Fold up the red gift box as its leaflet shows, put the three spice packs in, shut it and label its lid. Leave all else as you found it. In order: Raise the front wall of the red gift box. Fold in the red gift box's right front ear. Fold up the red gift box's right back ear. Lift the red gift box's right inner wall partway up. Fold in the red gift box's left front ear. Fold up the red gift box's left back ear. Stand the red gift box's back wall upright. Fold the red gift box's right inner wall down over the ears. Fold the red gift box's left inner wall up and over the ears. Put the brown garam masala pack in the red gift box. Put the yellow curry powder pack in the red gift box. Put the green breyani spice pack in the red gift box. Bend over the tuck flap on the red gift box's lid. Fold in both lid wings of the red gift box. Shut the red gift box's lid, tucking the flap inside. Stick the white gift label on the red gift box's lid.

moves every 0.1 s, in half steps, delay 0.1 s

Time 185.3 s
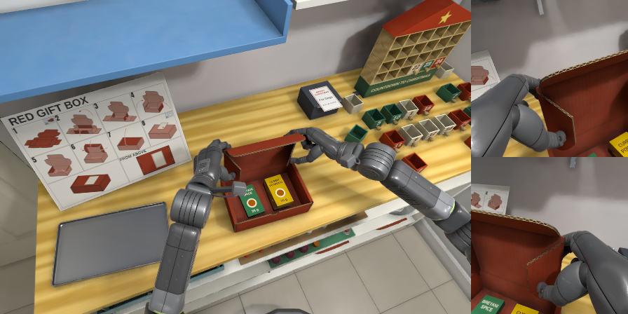C556 R539662367430571502468466588038t514521624i523582625m506566625r490540566l478540559e645663308 L497659356543579544522539410053t516487625i524419625m507418625r490460566l478461559e464669246

R489508501491496510500i500501500m500495500 L504504501496502493500t500501500
Rm500495500
R498500499501500502500t501503500i500498500m500499499 L504502495502500499500
R498498499504502501500t501507500i500496500m500499499r500500498l501500499 L502502494
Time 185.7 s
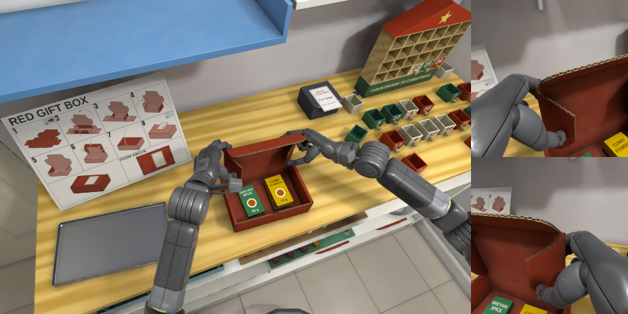C556 R537664368426567496467469589038t514519624i523582625m506562625r490540566l478540559e645664308 L497660356547578542522536409053t516487625i524419625m507418625r490460566l478461559e464669246

R498496499504502501500t501509499i500495500r500500497l501500498 L502502492t500501499
R498496499504502501500t501506500m500498500l500500497 L502500492502500501500
Rt500506499i500496500m500496499r500500497 L502500494
R501496498t500507499i500496499m500494498l500500498 Li500499500
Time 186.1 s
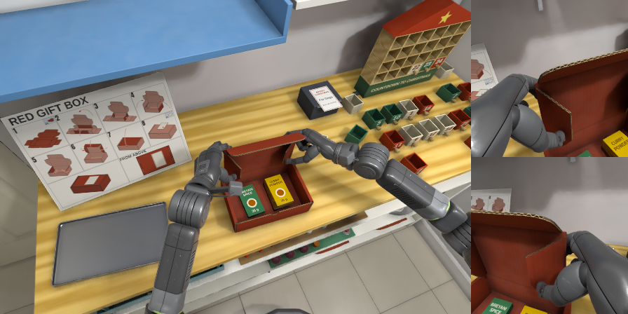C556 R537664368426567499469467589031t515523624i523577625m506562625r491540563l479540557e645665308 L497661355547577543522537410053t515487624i524419625m507418625r490460566l478461559e464670245

R501496498502500501500t500508498i500496499m500493498r499501498 L501498496502498501500t501502500
Rt501510498i500496499r499501498l500501498
Rt501511498i500497500m499494498 Lt501501501
Rt501511498i500497500m499494498r500501498l500501498 Lt501501501
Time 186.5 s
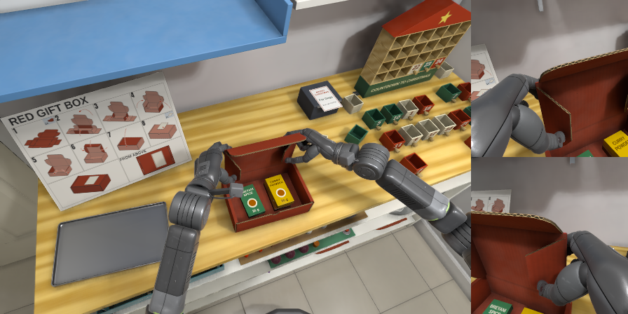C556 R537664368426567499469466589025t515526623i523573624m507558624r490541561l478540555e645665307 L497661355547577544522537410054t515488624i524418625m507418625r490460566l478461559e464671245

Rt500510498i500497500m500494498r500501498
Rt500504499i500499500m500496499r500501497l501501498
Rm500496500l500501498
Rt500504500i500499501m500496500r500501498
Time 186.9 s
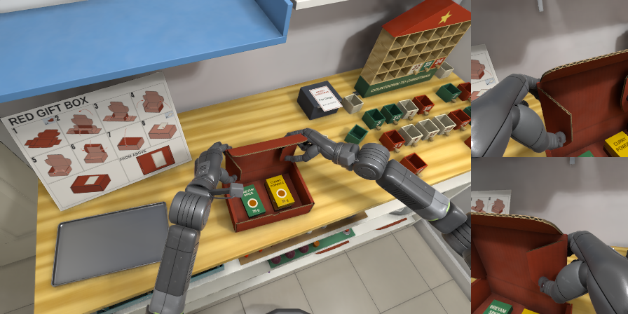C556 R537663368425567499469466589017t515531623i523569624m506555623r490542558l478541553e645665307 L498661355547577544523537410055t515488625i524418625m507418625r490460566l478461559e464671245

R501498490t500507499i500498500m500495499l500500499 L503500497
R503500480502502501500t500510497i500497499m500495498 L506502493502502501500t501500500
R505504474508504502500t500512496i500497499m499494497 L508506488504502501500
R504506470513504506500t500512496i499497499m499493497 L505510481508500502500t501499500
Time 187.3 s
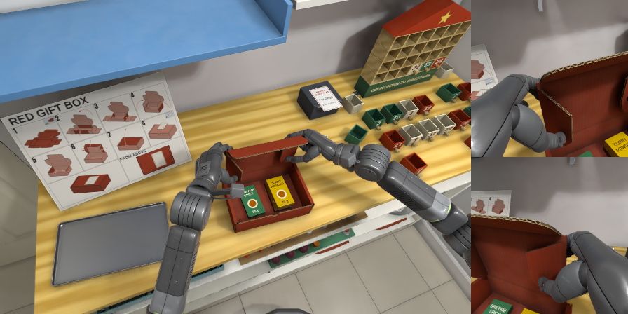C556 R538663367425567500469465589014t515532623i523567624m506554624r490543556l478542551e645665306 L498661355547577544522538410055t515489625i524418625m507418625r490460566l478461559e464671244

R504508470515502506500t501511497i499497500m499492497 L503514476508500502500
R504512470515502504500t501508498 L498516477508500500500
R504514472515504504500t501508498i500497500m500489496 L494518477510500501500
R504518472515504504500t501508497i500496499m500487495 L492520477510500503500t500499500
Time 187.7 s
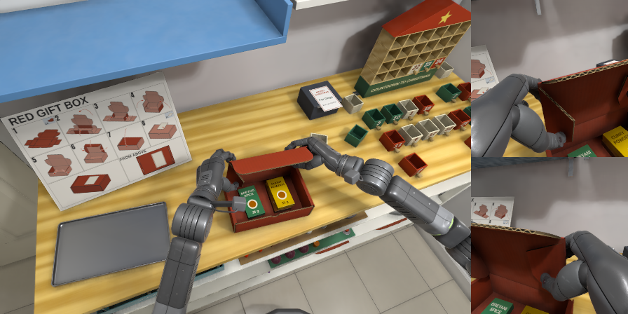C556 R539665362423563510473453584007t515538622i522564624m505555624r490543556l478542551e648672298 L499664350546575548521543412055t515488625i524418625m507418625r490460566l478461559e464675237

R504520472515504504500t501509497 L474512468507498504500
R503522474515504504500m499486494 L447500454503496505500t500498500
R503526476515504504500 L455474438495492509500
R501528475515504504500m498487495 L497446429487484515500t500499500
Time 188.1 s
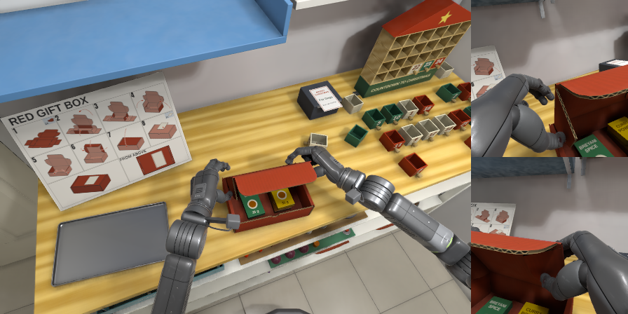C556 R541667358421558520478443579005t515537623i523560623m509554625r490543556l478542551e648679289 L491666343542575551521547414054t515487625i524418625m507418625r490460566l478461559e459675227

R499524481510502503500m496489495 L536430429480480519500
Rt500511496 L555426437478476521500t500501500
R498510499500500500500t501512496m497487494 L573442462478478519500
L595466495479480517500
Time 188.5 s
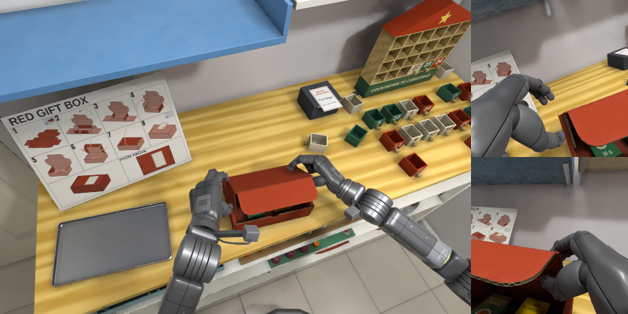C556 R541669355420555525480437575006t514536623i522560623m506554625r490543556l478542551e647682284 L498653329525585546528539412054t515487625i524418625m507418625r490460566l478461559e461672237

L608484522481482515500
Rt504511496m499488495 L619492534484484514500e575454625
Rt504513496m499487495 L624496539486484515500t513491502e564428620
L625496543486482513500t521486504e563408615
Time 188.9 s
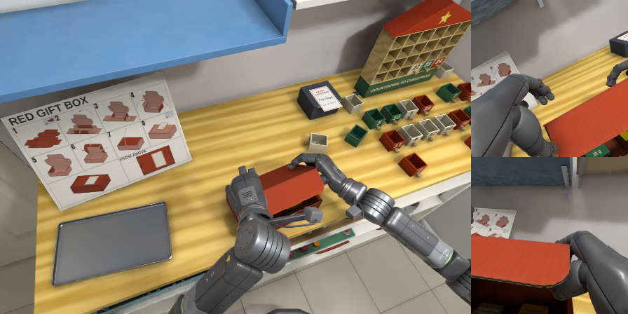C556 R543668356420554526481436574004t512540621i522560623m506558626r490543556l478542551e649681285 L518651331508593535535531411065t487498619i524418625m507418625r490460566l478461559e473663262

L599496538492486506500t536484508e557426585
L559496527t549481513e538464542
R469518477 Lt557475515
Lt560471513
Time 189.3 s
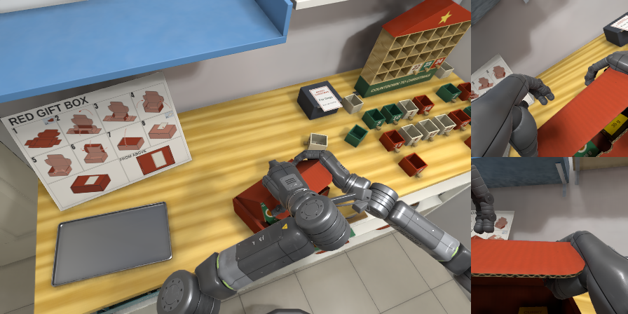C556 R545668358418552521481438576004t512541622i522560623m507560628r490543556l478542551e652678288 L531651333499596527537526411070t468503609i524418625m507418625r490460566l478461559e478653271

L517494519508494494500t562467512
Lt562465510
L519496522t562465509
Lt562464509
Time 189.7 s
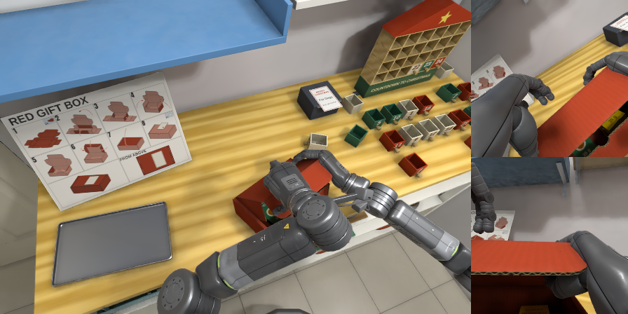C556 R544668358418553522481438576004t512542621i523560623m506561629r490543556l478542551e652678288 L530651333499596527537526411067t470500610i524418625m507418625r490460566l478461559e479653272

R498500501500500500500 L498500501500500500500t564468509i500491500m500491500
Lt563470510
Lt553470504
Rt506511496i500497500m499480491 Lt541470499
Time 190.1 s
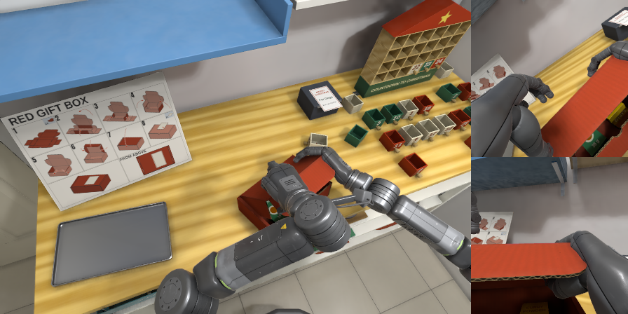C556 R547668361416551520481439577004t510542621i522560623m506561629r490543556l478542551e654674290 L529651331497597524535523409073t493498621i524410625m507411625r490460566l478461559e478652272

Lt541469499
hold
L509500513
L501500502t541468499e490496497
L496498493t541468499e474482495
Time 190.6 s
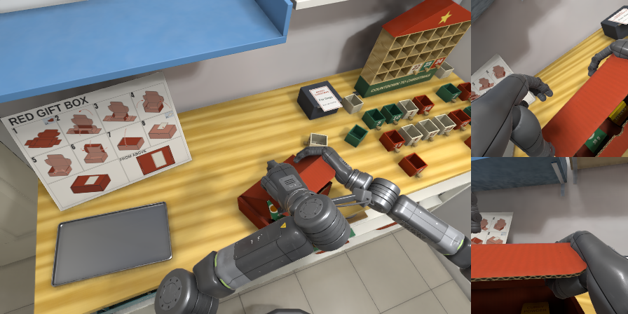C556 R547668361417551520481439576003t510542621i523559623m506560629r490543556l478542551e655674290 L528651331497597524535523409074t495498621i524410625m507410625r490460566l478461559e476652271

L492498485t539469498e467476493
L488498482t537471497e469480491
L486498482t535473497e477492492
L486498482t531476496
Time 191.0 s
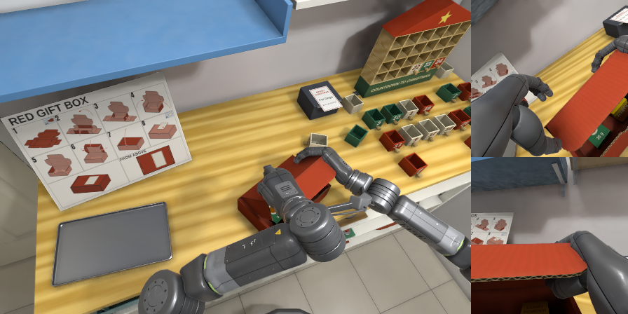C556 R546668360416551520480438576003t511541622i523558623m506560629r490543556l478542551e654675289 L525650326497597525535524410068t511492624i524410625m507410625r490460566l478461559e469647269

L486496482t527479496
L488496482t522483496
L494494490t518488497
Lt517492497
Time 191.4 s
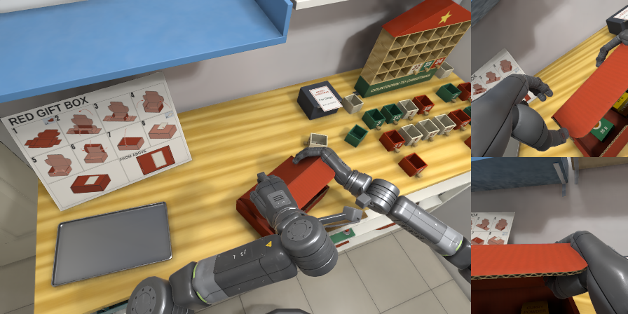C556 R546667360417552520480439576003t511541622i523558623m506560629r490543556l478542551e654675289 L522650322498597526536525410059t525484624i524410625m507410625r490460566l478461559e466648266

Lt512495498
Lt511497499
L505496504t509499499
Lt508501499
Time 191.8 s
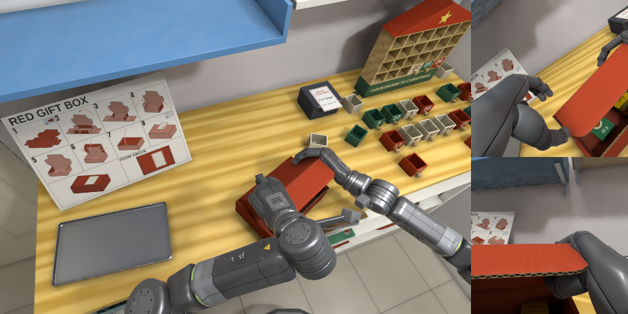C556 R545668360417552520480439576003t511541622i523558623m506560629r490543556l478542551e654675289 L522650322498597526536525410061t525486624i524410625m507410625r490460566l478461559e466648266

Lt510502499
Lt508503499
Lt507504500
Lt505504500
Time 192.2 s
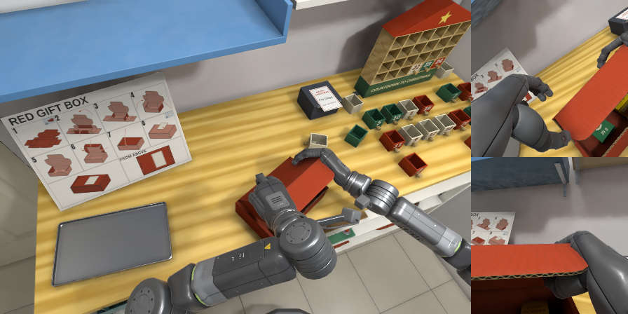C556 R545668359417552520480438576003t512541622i523558623m506560629r490543556l478542551e653676289 L522650322498596527537525410067t524492624i524410625m507410625r490460566l478461559e466648266

L497496495t504503500
L483496487t500503500
L472496480t490502500
L470498475t488502500e471494479
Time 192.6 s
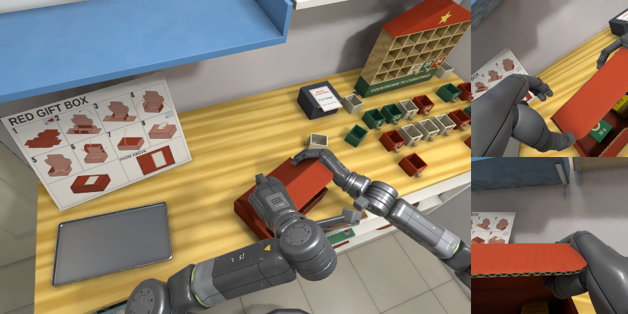C556 R545668359417552521480438576003t512540622i523558623m506559629r490543556l478542551e652677288 L520649321499596527537526411071t528496624i524410625m507410625r490460566l478461559e464649265

L472498475t489501500e463480477
L471496477e458470478
L476496481e466474480
L485498487e480486488
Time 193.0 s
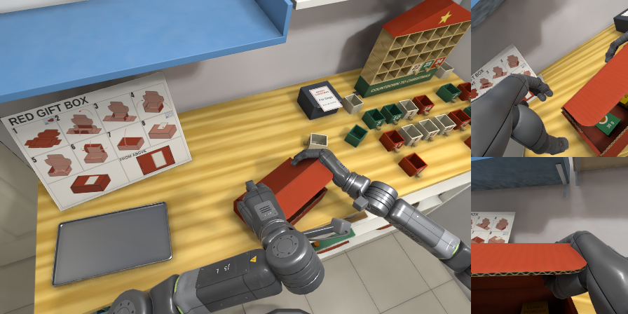C556 R544668359417552521481438576003t512540622i523558623m506559629r490543556l478542551e652677288 L514649316498596527537526411073t515497624i524410625m507410625r490460566l478461559e456644260

hold
R498506499t503512495
hold
hold
hold
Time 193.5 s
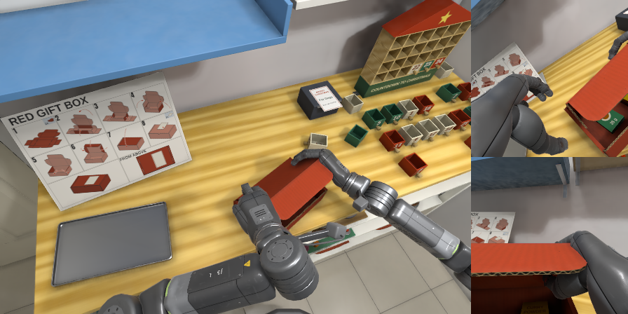C556 R544667359417552522481438576004t512540622i523558623m506559629r490543556l478542551e652677288 L514649315499596527537526411073t515497624i524410625m507410625r490460566l478461559e455644259

L498498499
L496500501
hold
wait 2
L486504490499514502500t500495500i500505500m500505500
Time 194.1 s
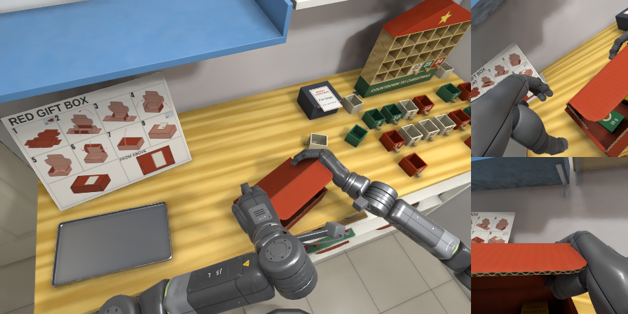C556 R544667359417552522481438576003t512540622i523558623m506559629r490543556l478542551e652677288 L513649315499596527537526411073t515497624i524410625m507410625r490460566l478461559e455644259

L476510483498530506500
L467514476498538506500i500505500m500505500
L469516477498538506500t500496500i500505500m500505500
L469514477498538506500t500496500
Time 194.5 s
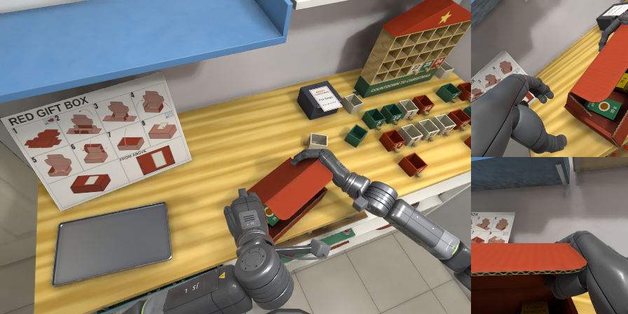C556 R544667359417552522481438576003t512540622i523558623m506559629r490543556l478542551e652677288 L508652311501597526514525404061t515492624i524416625m507416625r490460566l478461559e445644245

L471514477498538506500t500496500i500503500
L471514479498538506500t500496500i500502500m500502500
L471514479498538506500t500499500i500501500m500501500
L475516478498538506500t500496500i500502500m500502500
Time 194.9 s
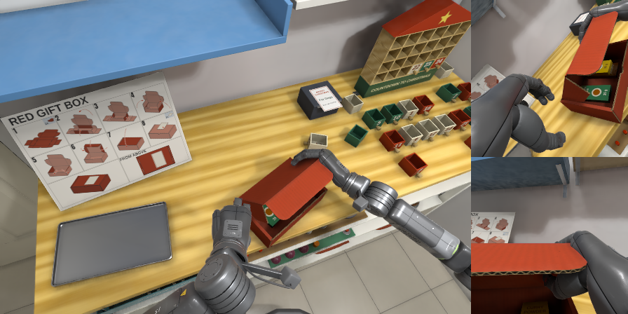C556 R544667359417552522481438576003t512540622i523558623m506559629r490543556l478542551e652677288 L502655307503597524486524404054t515488624i524419625m507419625r490460566l478461559e437642229

L479520478500538506500t499500500i500499500m499500500
Rt502513495i500501500 L486524477502538507500t500501500i500499500m500499500
L492528477503536505500i500499500m500499500
Ri500499499 L507538475505536505500t500501500
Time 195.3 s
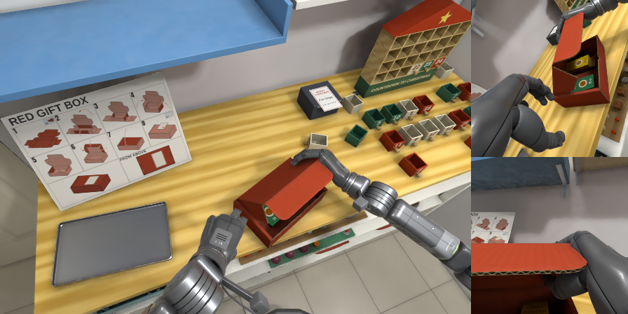C556 R544667359417552521481438576004t511540622i523558623m506559629r490543556l478542551e652677288 L499660302505597524460524412054t515488624i524419625m506419625r490460566l478461559e433639215

L522548473509536507500
L541558472512534508500
L552562471515532506500
L556566472515532506500
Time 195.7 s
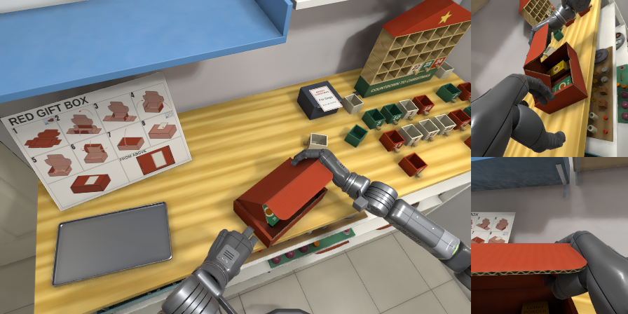C556 R544667359417552521481438576003t511540622i523558622m506559629r490543556l478542551e652677288 L507672297507595530438528427054t515488624i524419625m506419625r490460566l478461559e434643209

L555564474515532506500e510526494
L556560485513528506500
L554554501510522503500
Ri500500501 L552542523506514502500
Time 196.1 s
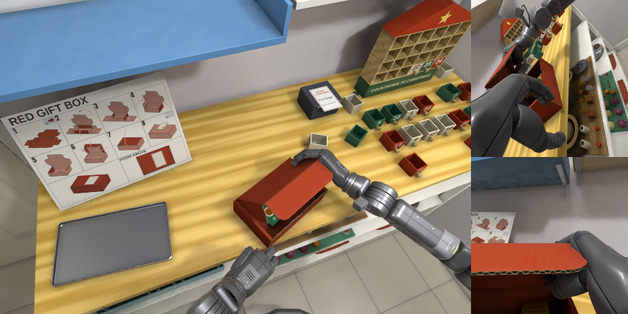C556 R544667359417552522481438576003t511540622i523558622m506559629r490543556l478542551e652677288 L518684294510592537424531443054t515488624i524419625m506419625r490459566l478461559e437650211

L542526541
L517512542
L488504534
R497506503 L471498523500498500500
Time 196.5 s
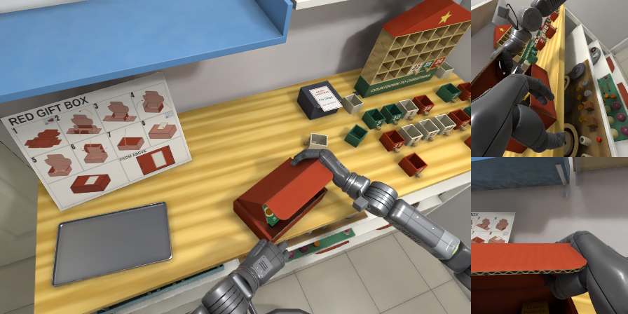C556 R544667359417552521481438576003t511540622i523558624m506559629r490543556l478542551e652677288 L523688301510592538422531446054t515488624i524419625m506419625r490459566l478461559e440655219

R496506505 L468498516500496500500
R498506508 L468498516500494500500
R500506508 L468498518500494500500
R500506508 L469498520500494500500
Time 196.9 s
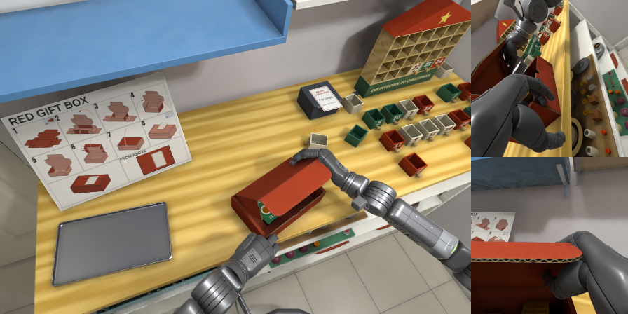C556 R544667359418552522481438576003t512541622i523558624m506559629r490543556l478542551e651677289 L516688305509592538424531443054t515488624i524419625m507418625r490459566l478461559e439653218

R500506508 L469500520500494500500
R500506508 L472500519500494500500
R500506508t501512495i500499499m499483492 L471500521
R500506508 L473498522500496500500
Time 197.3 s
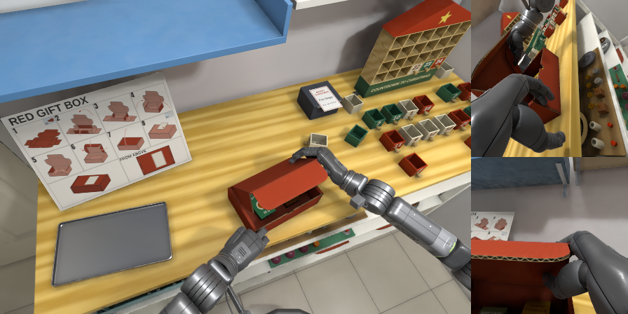C556 R543667361418552522481437576003t513540622i523558624m506558628r490543556l478542551e651677290 L510688309508592539426531440054t515488624i524419625m507418625r490459566l478461559e438650218

R500506508 L473500523500494500500
R500506506 L475498524500494500500m499501501
R500506506t499513495m499485493 L477498523500494500500
L491494502500492500500
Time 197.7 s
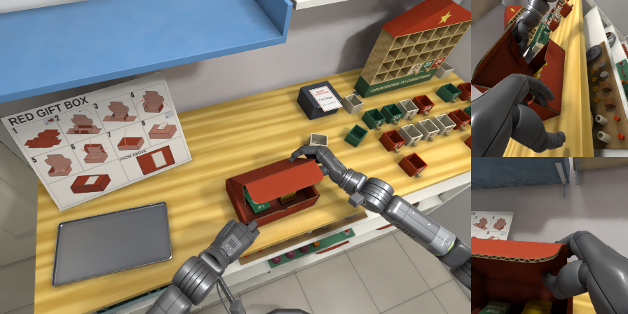C556 R543668362418552522481438576003t513540622i523558623m506558628r490543556l478542551e650677290 L505688314506592539429531437054t515488624i524419625m506419626r490459566l478461559e437649219

L502490478500490500500
L500478465500486500500
L487468463500484500500m501500499
L474460466500482500500
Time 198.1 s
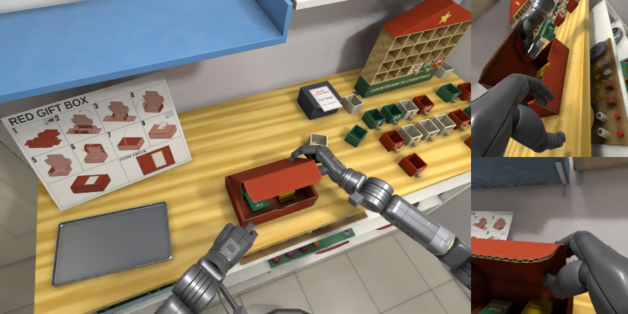C556 R543668362418552522481438576003t513540622i523558623m506557628r490543556l478542551e650677290 L503684308503592539435531431054t515488624i524419625m506419626r490459566l478461559e436649213

L469460470500482500500
Rt498514494m499486494 L478474483500488500500m500499500
L493490496
hold
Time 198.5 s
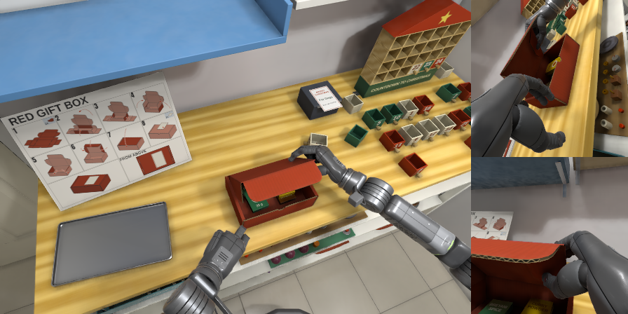C556 R543667362418552522481438576003t513540622i523558623m506558628r490543556l478542551e650677290 L499679304500592540441532426054t515488624i524419625m507419625r490459566l478461559e435646207

hold
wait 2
L501498502
hold
Rt497514494 L501500502
